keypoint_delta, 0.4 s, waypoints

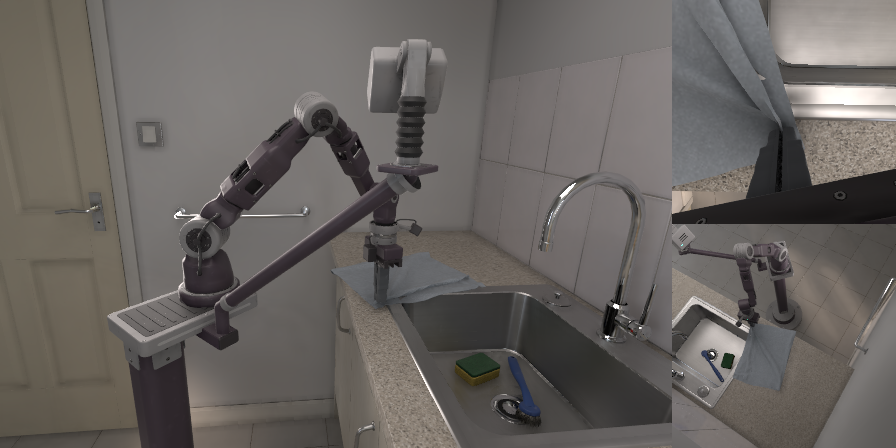R 118 423 859, 0 100 0, 35 0 -94, 2. Camera 1359, 0 27 96, 100 -2 0

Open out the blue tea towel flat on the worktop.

R500501500493500519507500481
